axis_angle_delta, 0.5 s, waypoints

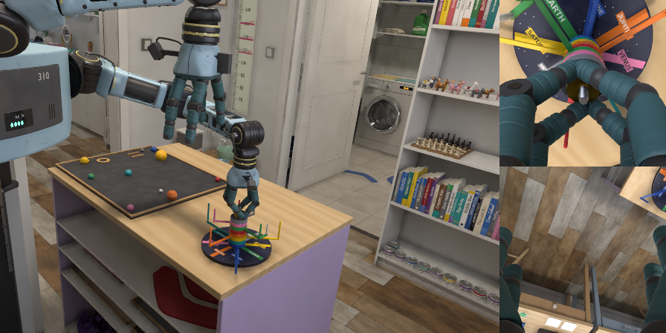R 563 -93 1218, 0 0 -100, 0 100 0, 112, tips 19 -66 131, 19 66 131, -19 66 131, -19 -66 131. L 555 245 896, 0 0 -100, -85 -53 0, 0, tips 20 0 128, 19 -8 131, -19 0 127, -19 8 131. Base. Camera 832 -709 1400, -25 90 -35, 95 29 9

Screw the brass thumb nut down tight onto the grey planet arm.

right position: 0.0 -0.1 0.0
left position: -0.1 -0.1 -0.1; rotation: -0.05 0.04 1.00 0.9; gripper: 2.6; thumb: -0.2 2.1 0.3; index: 0.0 -1.1 0.0; middle: 0.0 -2.6 0.4; ring: 0.0 1.1 0.0
base: 0.0 0.0 0.0
